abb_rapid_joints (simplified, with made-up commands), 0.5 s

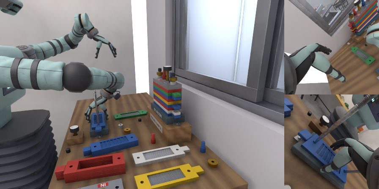R joints 88 27 -83 75 -95 109 27, 420 -14 845, 0 5 -100, -100 1 0, 70, tips 13 -2 104, 20 80 105, 6 80 105. L joints 97 70 -53 117 114 -114 106, 496 169 1126, 0 0 -100, -100 0 0, 81, tips 13 10 103, 18 -89 104, 3 -90 105. Torso joints 214. Base. Camera 450 -800 1180, 23 93 -28, 97 -25 -5
T_ROB_R: MoveAbsJ [88.4,26.5,-83.4,75.2,-95.4,109.4,27.0], v10, fine, tool0;
T_ROB_R: g_MoveTo 69.7;
T_ROB_R: Set_thumb [12.8,-2.2,104.4];
T_ROB_R: Set_index [20.2,80.0,105.2];
T_ROB_R: Set_middle [5.5,80.1,105.1];
T_ROB_L: MoveAbsJ [97.4,69.6,-53.4,116.9,114.5,-113.8,105.7], v10, fine, tool0;
T_ROB_L: g_MoveTo 80.6;
T_ROB_L: Set_thumb [12.7,10.3,103.3];
T_ROB_L: Set_index [17.8,-89.0,104.3];
T_ROB_L: Set_middle [3.5,-89.5,105.2];
Set_torso [214.0];
Set_base [0.0,0.0,0.0];

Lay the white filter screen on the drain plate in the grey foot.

T_ROB_R: MoveAbsJ [93.6,29.7,-81.1,79.1,-92.9,113.7,28.4], v150, fine, tool0;
T_ROB_R: g_MoveTo 71.1;
T_ROB_R: Set_thumb [12.9,-3.1,104.3];
T_ROB_R: Set_index [20.2,80.8,105.1];
T_ROB_R: Set_middle [5.5,81.0,105.0];
T_ROB_L: MoveAbsJ [97.4,69.6,-53.4,117.0,114.5,-113.8,105.7], v10, fine, tool0;
Set_base [-0.1,0.0,0.0];
